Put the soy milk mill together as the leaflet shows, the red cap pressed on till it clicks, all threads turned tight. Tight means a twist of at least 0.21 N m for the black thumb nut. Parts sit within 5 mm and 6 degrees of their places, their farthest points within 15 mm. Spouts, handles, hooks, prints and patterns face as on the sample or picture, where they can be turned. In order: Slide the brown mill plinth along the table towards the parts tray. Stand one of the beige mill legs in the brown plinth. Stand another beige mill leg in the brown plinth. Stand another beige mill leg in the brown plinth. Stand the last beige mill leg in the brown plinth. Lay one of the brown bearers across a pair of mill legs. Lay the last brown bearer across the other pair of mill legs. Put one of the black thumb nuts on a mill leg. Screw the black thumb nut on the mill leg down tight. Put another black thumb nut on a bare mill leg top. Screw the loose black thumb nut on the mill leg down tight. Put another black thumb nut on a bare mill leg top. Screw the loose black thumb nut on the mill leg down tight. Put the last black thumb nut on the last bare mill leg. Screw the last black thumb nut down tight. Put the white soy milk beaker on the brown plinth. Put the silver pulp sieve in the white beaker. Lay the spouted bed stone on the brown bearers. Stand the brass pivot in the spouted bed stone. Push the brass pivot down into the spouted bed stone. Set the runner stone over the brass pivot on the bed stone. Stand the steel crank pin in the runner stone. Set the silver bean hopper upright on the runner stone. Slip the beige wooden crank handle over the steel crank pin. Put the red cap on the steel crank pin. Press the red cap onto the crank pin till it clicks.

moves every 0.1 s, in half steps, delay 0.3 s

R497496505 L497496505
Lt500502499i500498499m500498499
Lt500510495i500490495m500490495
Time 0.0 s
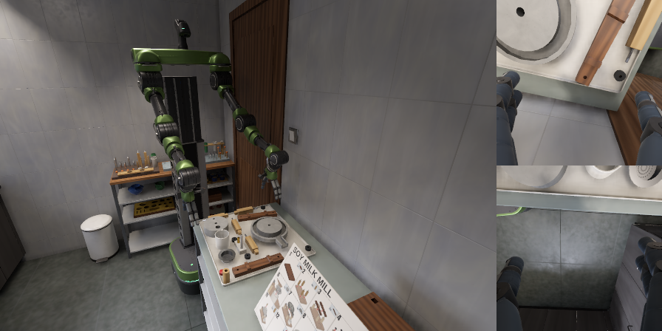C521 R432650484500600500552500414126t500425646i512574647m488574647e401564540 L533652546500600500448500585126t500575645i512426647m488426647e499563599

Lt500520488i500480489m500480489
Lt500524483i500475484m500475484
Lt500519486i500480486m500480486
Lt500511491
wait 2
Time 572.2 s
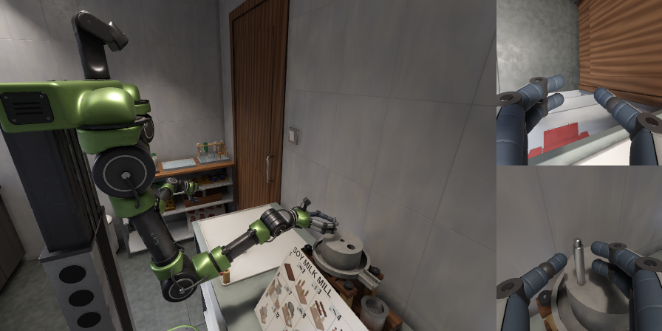C521 R579626432598517492492497400027t500477645i512522646m488521646e448636380 L427678578530582549586455523035t500527646i512475647m488474647e389637460

R469488499 L603486411490516510500
R467488500 L604488412491516511500
R470492501 L604490412491516511500
R474492502 L606492411491516511500
R479490501 L606492411490516510500
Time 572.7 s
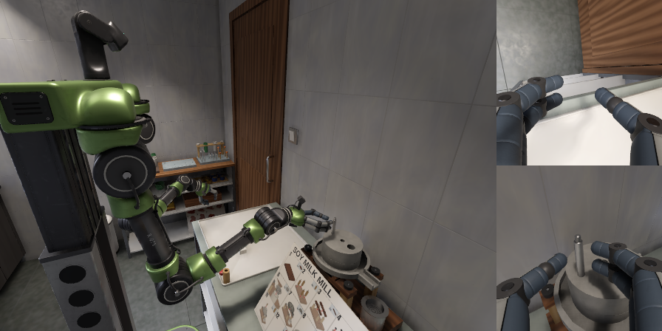C521 R572624432598517492492497400027t500477645i512522646m488521646e444637379 L451674558528588539592464515036t500527646i512474647m488474647e382636456

R482488498 L606494411490516510500
R485486495 L606494411490516510500
R485484490501500499500 L606496411490516510500
R482482484501502499500 L606496411490516510500
R481482477 L604498412490516510500
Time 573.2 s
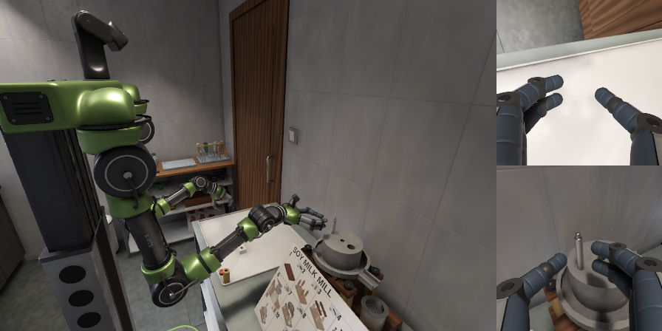C521 R568622432598518492492497400027t500477645i512522646m488521646e441638378 L474673539524592530596473506036t500527646i512474647m488474647e379637463

R480482473500502497500 L604498412490516510500
R477484467502504496500 L603500411491516511500
R477484461 L606498411491514511500
R477484458502504496500 L606498411491514511500
R477486455502504496500 L606500411490516510500
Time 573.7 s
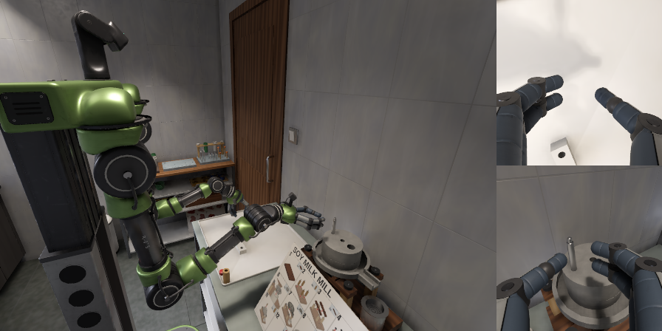C521 R565619428598516491491498400027t500477645i512522646m488521646e438638375 L495673522520595522598480497036t500527646i512474647m488474647e389638474

R477488455502504496500 L606502411488516511500
R476490454503506494500 L604502410488516511500
R479492457 L606500411490516510500
R480494458502504496500 L604502412490516510500
R483496461502504496500 L604504412490516510500
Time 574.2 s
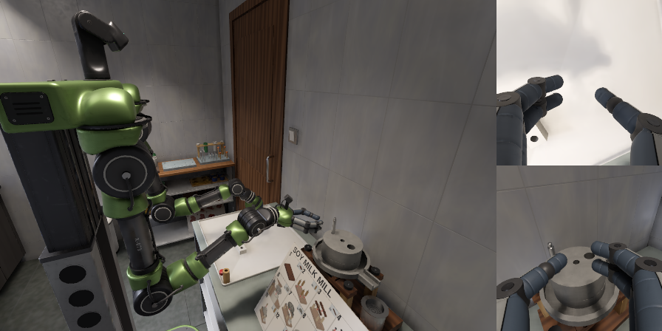C521 R560616419598514488488500401027t500477645i512522646m488521646e431638371 L518674502513598514599489488036t500527646i512474647m488474647e410636479

R484496466502504496500 L604506412490514510500
R485498470 L604506412490514510500
R487498474500504497500 L603508414491516511500
R489500480 L596510421491514508500
R491502484 L583512430491512508500
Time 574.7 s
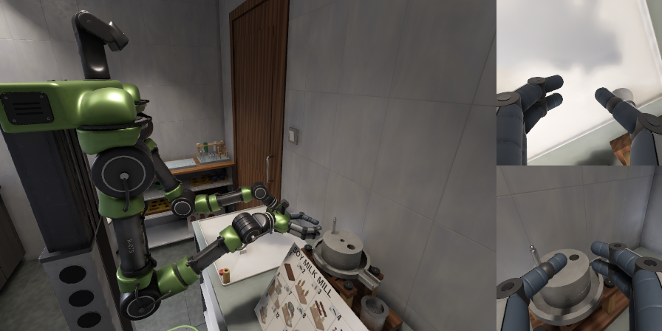C521 R557616411598511485485501401027t500477645i512522646m488521646e425638369 L541675483506600506597496477036t500527646i512474647m488474647e434627478

R493502487501500499500 L559512449494508505500
R495502491 L538510467496506504500
L516508482
L504502493499502499500
L497500500
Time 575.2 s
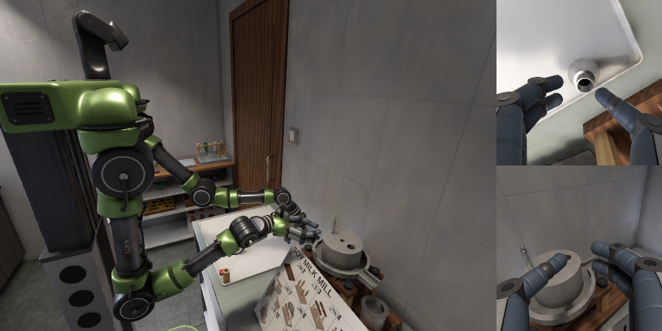C521 R556616407598510484484502401027t500477645i512522646m488521646e422638368 L557678469499600501595501469036t500527646i512474647m488474647e455613474

hold
hold
hold
hold
R496498501
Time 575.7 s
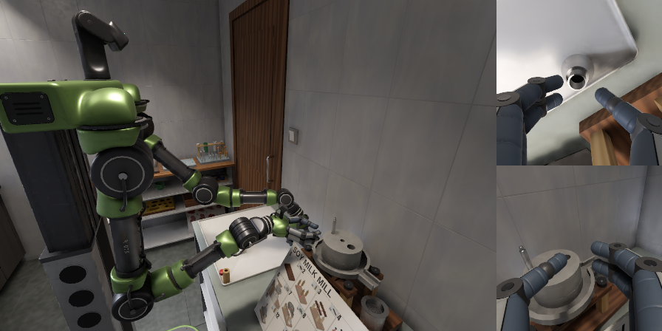C521 R556616407598510484484502401027t500477645i512522646m488521646e421638368 L558679469500600500595500469036t500527646i512474647m488474647e455612474

R497498503 L496500504
hold
R497498503
hold
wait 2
L499512499
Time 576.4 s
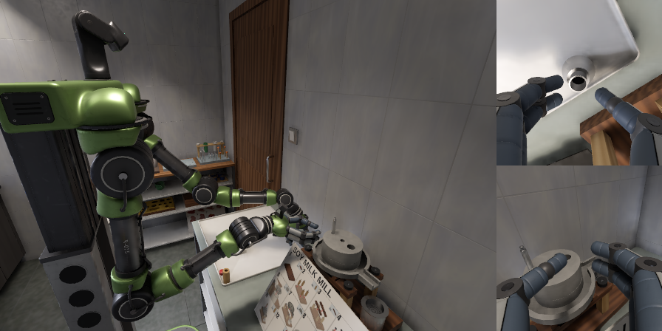C521 R556616407598510484484502401027t500477645i512522646m488521646e421638368 L558679469500600500595500469036t500527646i512474647m488474647e455612474

L499528499
L499538499
L499536499
L500522500
L497510500
hold
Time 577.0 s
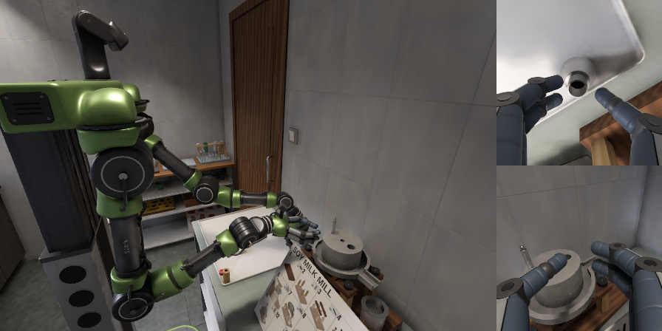C521 R556616407598510484484502401027t500477645i512522646m488521646e421638368 L558685469500600500595500469036t500527646i512474647m488474647e457611474

Lt500495500i500505500m500505500
Lt500487500i500513500m500512500
Lt500487500m500512500
Lt500497499i500502499m500502499
Lt500494497i500505498m500504498
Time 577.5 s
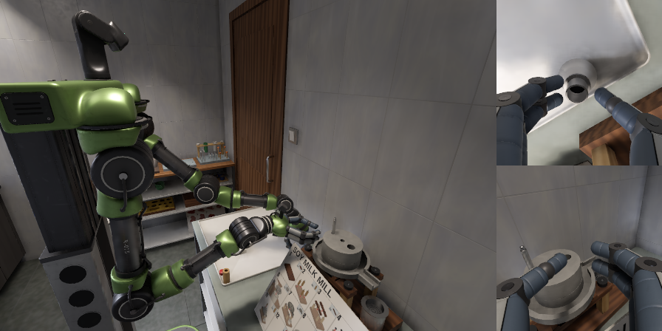C521 R555616407598510484484502401027t500477645i512522646m488521646e421638368 L558686469500600500595500469028t500523646i512478647m488477647e457611474

Lt500489495i500509496m500507497
Lt500486494i500512496m500510496
Lt500488495
Lt500491497i500510497m500508498
Lm500507498
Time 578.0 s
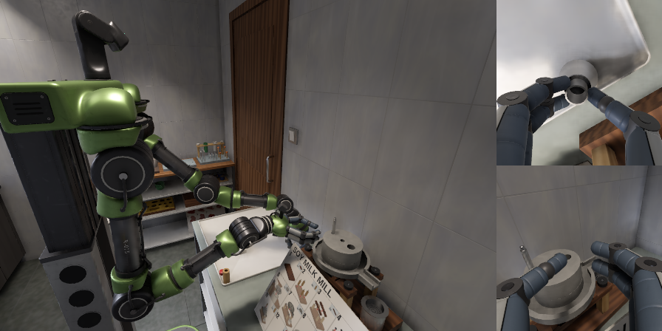C521 R556616407598510484484502401027t500477645i512522646m488521646e421638368 L558686469500600500595500469016t500516645i512482646m488484646e457611474

hold
hold
R497488500501500501500t500490500i500510500m500510500 L499486501
R494478500503498503500t500482500i500518500m500518500 L499470501
R492468500510496510500 L499442501
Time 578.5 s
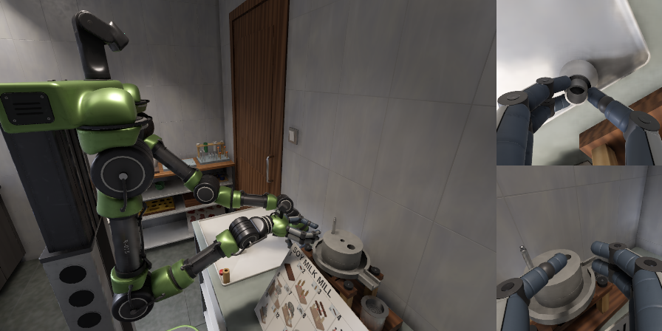C521 R556616407598510484484502401027t500477645i512522646m488521646e421638368 L558686469500600500595500469016t500516645i512482646m488484646e457611474

R487464498514492517500t500490500i500511500m500511500 L497416500497500500500
R484464498519488526500 L494390503489500500500
R482464498525484532500 L493376504482500501500
R479468498529482536500 L491366508469502502500t500490496i500511496m500509497
R477470497530480538500 L490366510458502502500t500488496i500512496m500510497
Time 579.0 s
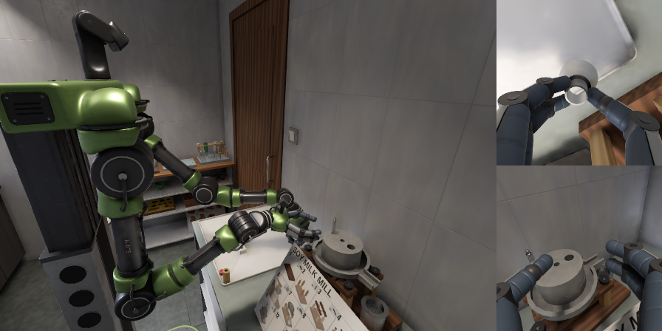C521 R554611407597520489487508401062t500460645i512539646m488539646e424638369 L558673469500600498595499469016t500516645i512482646m488484646e455613475

R477476497530480538500 L487370512445502503500t500486494i500513495m500511496
R480478497530480538500 L484376512435502501500
R480480497530480538500 L483388508429504501500
R480482497530480540500 L480402502426504501500t500487495
R479484495530480540500 L479416495426504504500
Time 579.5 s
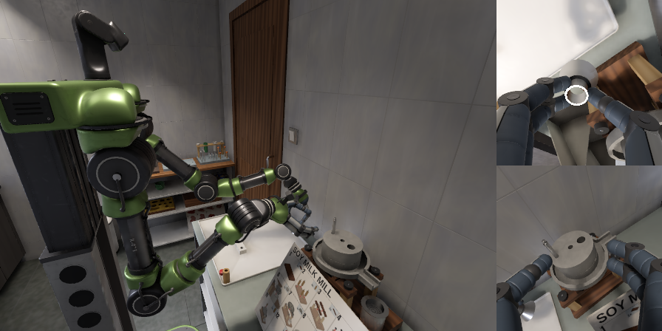C521 R550606407588546510497527404062t500460645i512539646m488539646e433638372 L556646470499594467595490469015t500516644i512483646m488484646e456611483

R479486495530480540500 L478428488426504504500
R480488494531480539500 L477438478428504502500
R482488495531480539500 L475444468426502501500
R482488495530480538500 L474450458426502501500
R480490497530480538500 L472456447425502502500
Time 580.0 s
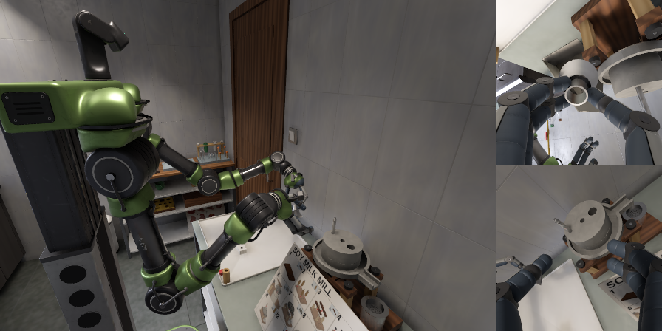C521 R546603407569564535499548412062t500460645i512539646m488539646e446637372 L552627467497564423594476476015t500516644i512483646m488484646e455610492

R480492497530480538500 L472462436425504502500
R480494497530480540500 L470466421426504501500
R482494495530480540500 L469470409426504501500
R482496495530480540500 L466472397426502501500
R482496495530482538500 L465478387428502502500
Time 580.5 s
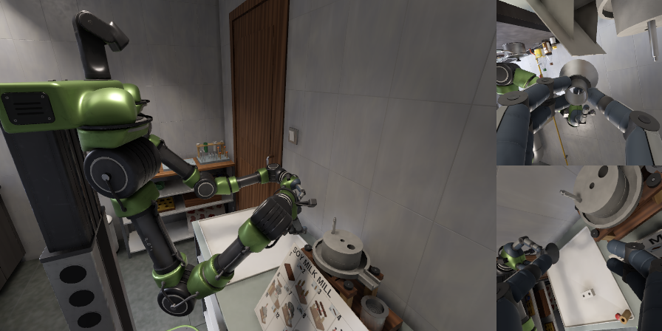C521 R541602407542569558495566425062t500460645i512539646m488539646e455635369 L547617455494515401594468490015t500516644i512483646m488484646e450616490

R482498498527482535500 L464480380429502501500
R483498500525484529500 L468488384435502501500
R487500501521488525500 L472494397443502501500t500490496i500511496m500510496
R492502500515492519500 L478498422458502502500t500492497i500510497m500508497
R493502501510494513500 L483502447473500501500t500492498i500509497
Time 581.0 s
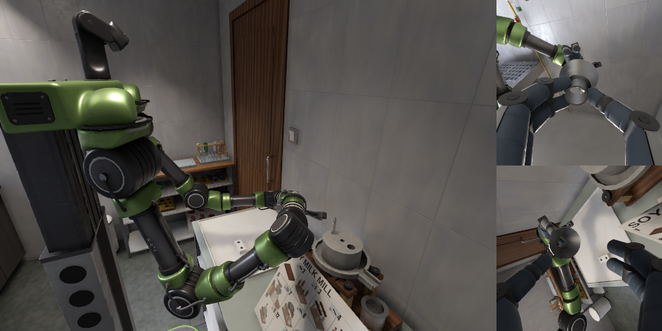C521 R537601406514563577484578439062t500460645i512539646m488539646e460634366 L540611431492464407594467505015t500516644i512483646m488484646e442622477

L489502471486500500500
R494500503 L493500490494500500500m500507497
hold
R496500501500500500500
hold
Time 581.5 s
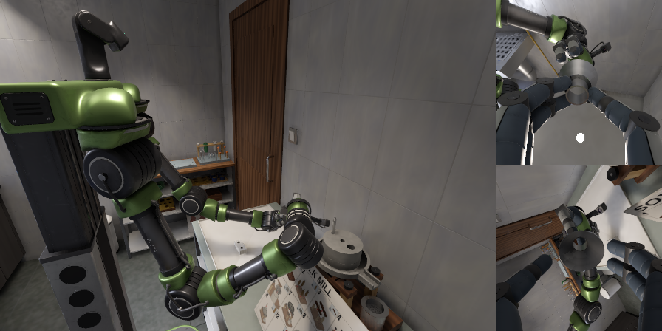C521 R536602406505558582480581444062t500460645i512539646m488539646e460633366 L538611420492446416595469511016t500517645i512483646m488485646e442623471

R497498500
hold
R497500503501502499500
R497506506503504497500
R498512513504504496500
R499520525502504496500
R500522533
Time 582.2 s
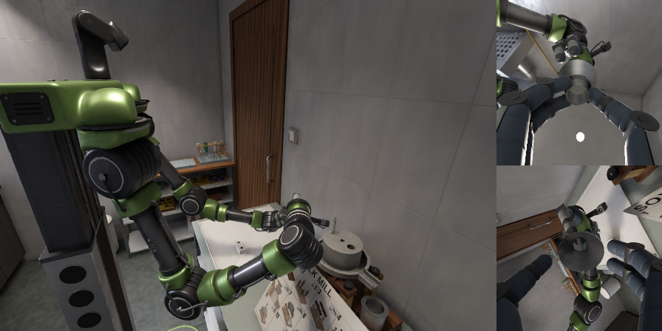C521 R536602406505557582479581445062t500460645i512539646m488539646e459634366 L538611420492446416595469511016t500517645i512483646m488485645e442623471

R499522534
R499516525
R498508516
hold
hold
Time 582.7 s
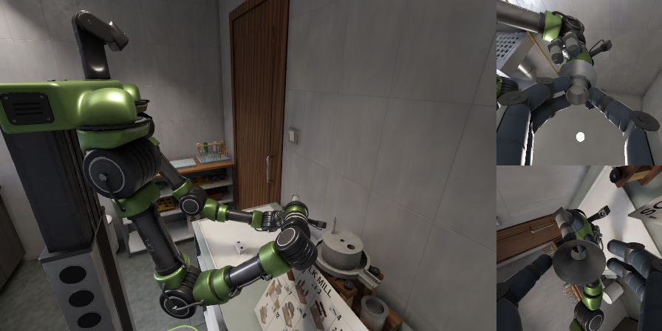C521 R537607412508556582480582446062t500460645i512539646m488539646e456635368 L538611420492446416595469511016t500517645i512483646m488485645e442623471

Rt500508500i500492500m500492500
Rt500512500i500488500m500488500
Rt500512500i500488500m500488500
Rt500512500i500488500m500488500
Rt500505500i500496500m500496500
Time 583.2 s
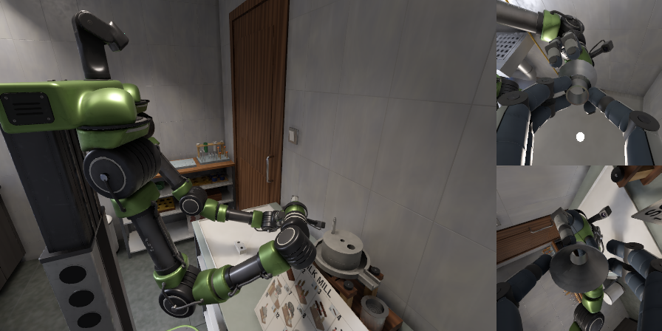C521 R537607413508556582480582446047t500468645i512532646m488532647e455635368 L538611420492446416595469511016t500517645i512483646m488485645e442623471

Rt500505499i500497499m500496499
Rt500508497i500494498m500494498
Rt500514495i500490497m500489497
Ri500490497
Rt500513496i500490498m500489497
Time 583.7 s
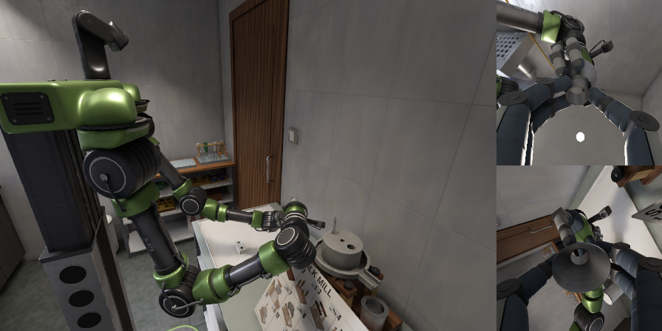C521 R537607413508556582480582446030t500476645i512524646m488524646e455635368 L538611420492446416595469511016t500517645i512483646m488485645e442623471

Rm500489497 Lt500489495i500510497m500508497
Lt500487495m500509497
Lt500486494i500512496m500510496
hold
hold
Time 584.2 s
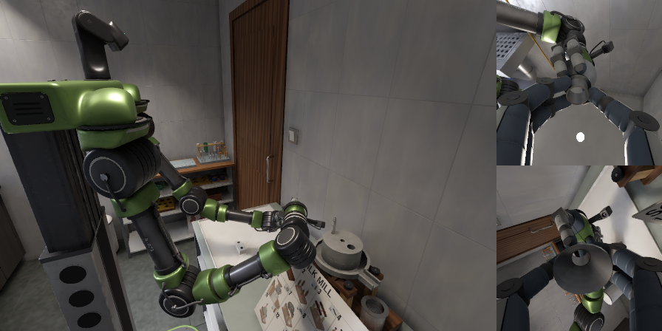C521 R537607413508556582480582446024t500479644i512521645m488522646e455635368 L537611420492446416595469511015t500516645i512483646m488485645e442623470

Lt500493497i500506498m500505498
Lt500501500i500501500m500501500
Lt500502500i500498500m500498500
Lt500503500i500497500m500497500
Lt500503500i500496500m500496500
Lt500507500i500494500m500493500
Li500494500m500494501
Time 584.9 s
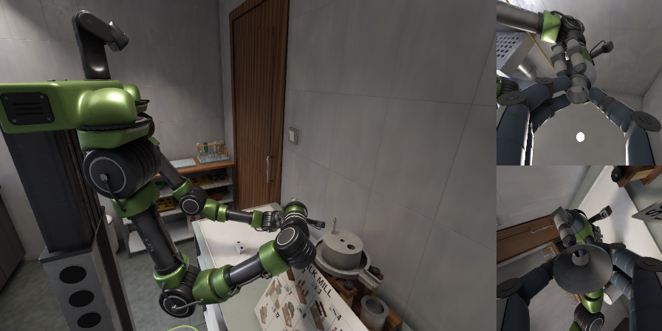C521 R537607413508556582480582446024t500480643i512521646m488521646e455635368 L537611420492446416595469511020t500519645i512480647m488483646e442623471

Li500497500
Lm500497501
hold
L497502506
L498508516
L498512524
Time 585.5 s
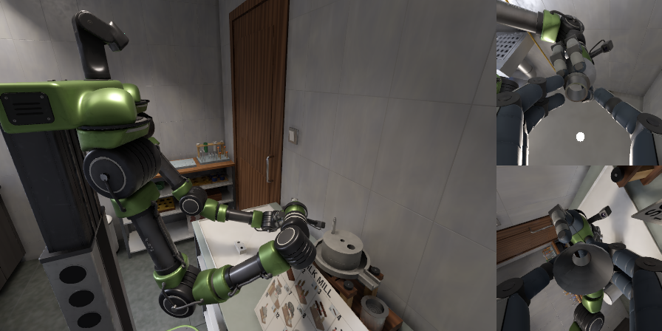C521 R537607413508556582480582446024t500480643i512521646m488521646e455635368 L538611420492446416595469511033t500526645i512474647m488475647e442623471

Ri500491497m500489497 L498514527
L499512523
hold
hold
hold
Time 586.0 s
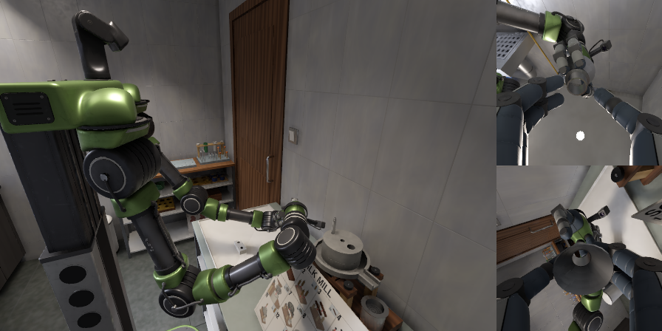C521 R537607413508556582480582446024t500480643i512521645m488521646e455635368 L538614424492446416595469511034t500526645i512475647m488475647e443622472

L496498501
hold
R504494502497500500500 L496490501
R517484503490500501500 L496472501
R542482504477500502500 L496446501
R573486505459500503500 L494416503500500497500
R603500504443500504500 L489392505500500494500
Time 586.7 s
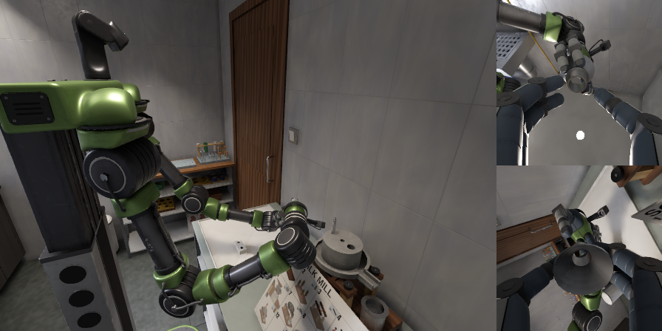C521 R538606413508558581479581445023t500480643i512521645m488521646e457635368 L538613424492446416595469511034t500526645i512475647m488475647e443622472

R623512505433500505500 L484374507500498492500
R630522507429500506500t500510497i500490497 L476364509502498487500
R631532508426500506500 L470362512503496483500
R629540508428502505500 L461360514502496479500
R626552508429502504500 L456362514504496475500
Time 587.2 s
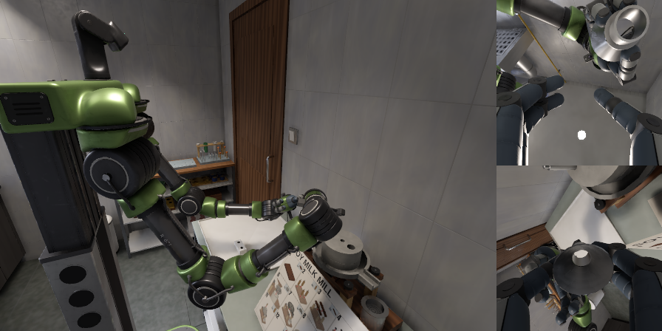C521 R559608413505584553477553418023t500480643i512520645m488521646e484623371 L536591425490447416593465511034t500526645i512475647m488475647e438625473

R614560508435500504500 L449364516504496472500
R597568507445500503500 L444368517505496468500
R571566505458500502500 L439372519505494462500
R541558503475500499500 L433374522507494458500
R517542500487500498500 L426378526507492455500
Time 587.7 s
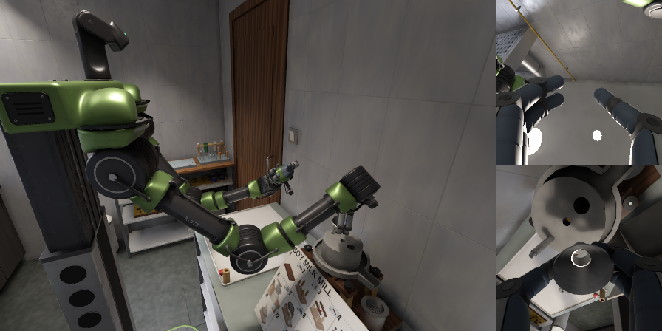C521 R584618413500599511476510404024t500480644i512520645m488521646e504603382 L528564427485451414586451512034t500526645i512475647m488475647e439625474

L420380526507494452500
L413386527507492449500
L410390530509492445500
R499498501499500499500 L406396531509492442500
R499498501 L401400535509492439500
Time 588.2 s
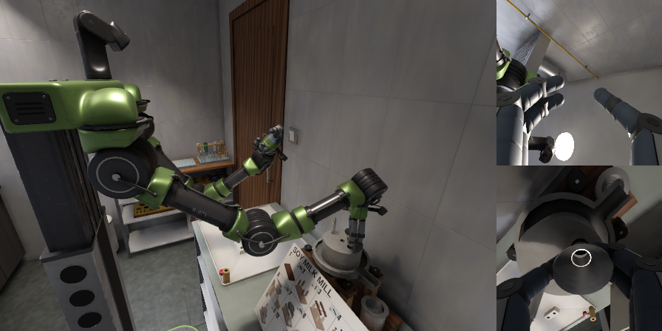C521 R592628413500600495476495403024t500480644i512520645m488521646e506600385 L512536433474464410562423513034t500526645i512475647m488475647e445621477

L396404535510492438500
L391408537510490435500
L387412535510490432500
L383418536512490431500
L379424538512490428500
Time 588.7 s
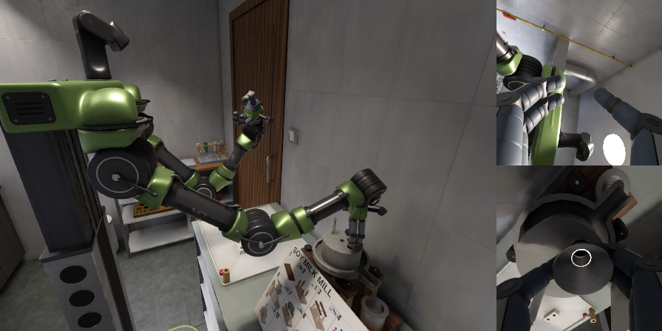C521 R592628413500600495476495403024t500480644i512520645m488521646e506600385 L493517439469482406527404509034t500526645i512475647m488475647e455612484

L377432539513488427500
L381442538512490428500
L390454535510490435500
L409470529509494448500
L432488521507496461500
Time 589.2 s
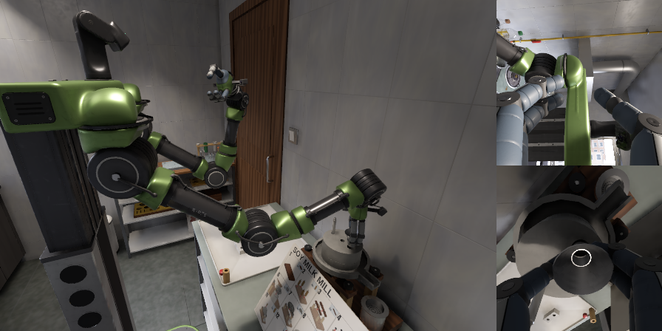C521 R592628413500600495476495403024t500480644i512520645m488521646e506600385 L469501447475507403474403500034t500526645i512475647m488475647e466596496

L456498511505498476500
hold
hold
hold
R496504498
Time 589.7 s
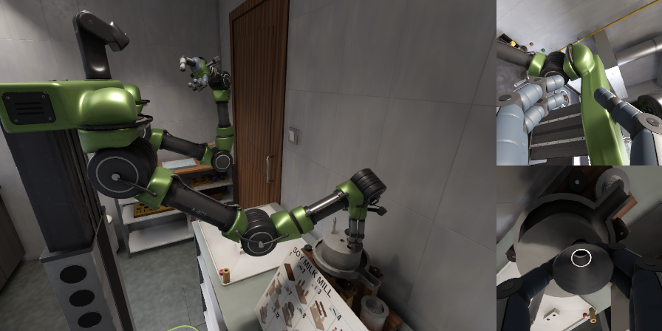C521 R592628413500600495476495403024t500480644i512520645m488521646e506600385 L453497452485519403444418493034t500526645i512475647m488475647e468586506

R496510498501500501500
R496516498
R499516499
L497500500
R497504500
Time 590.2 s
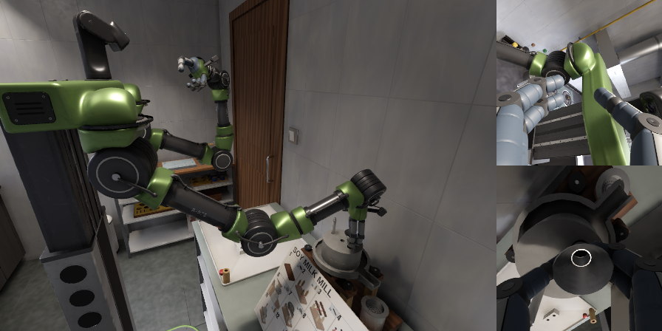C521 R592630413500600495476495403024t500480644i512520645m488521646e506600385 L453497452484519403444418493034t500526645i512475647m488475647e468586506

hold
hold
hold
R497502500t500519493i500483493m500481493
R497508500t500529486i500475488m500474488
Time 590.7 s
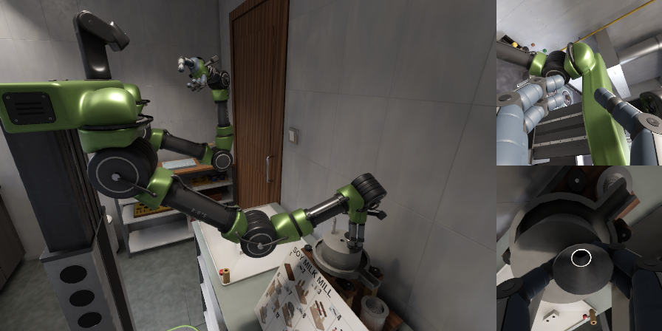C521 R592632413499600495476495403024t500480644i512520645m488521646e506601385 L453497452484519403444418493034t500526645i512475647m488475647e468587506

R497512500m500473488
R497512500t500523490i500480492m500479491
Rt500508497i500493498m500493498
Rt500499500i500501500m500501500
Rt500497500i500502500m500502500
Rt500497500i500503500m500503500
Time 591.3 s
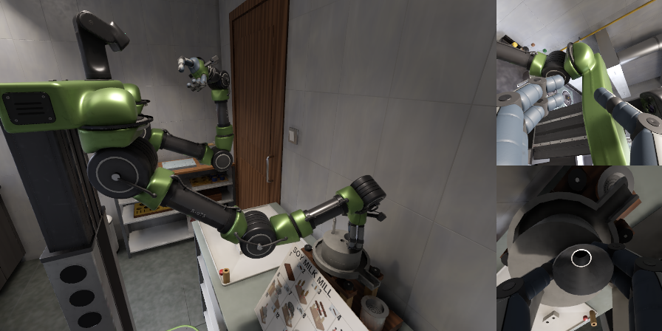C521 R592634413499600495476495403022t500481643i512520645m488520645e505601384 L453497452484519403444418493034t500526645i512475647m488475647e468587506

Rt500496500i500504500m500504500
Rt500486501i500514501m500514500
Rt500481502i500519501m500518501
Rt500481502i500516501
Rt500484501
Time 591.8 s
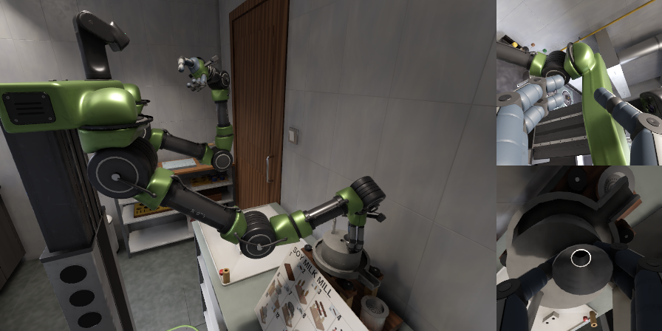C521 R592634413499600495476495403031t500476644i512524645m488525646e505601384 L453497452484519403444418493034t500526645i512475647m488475647e468587506

Rt500488500
Rt500491500
hold
hold
Rt500499500
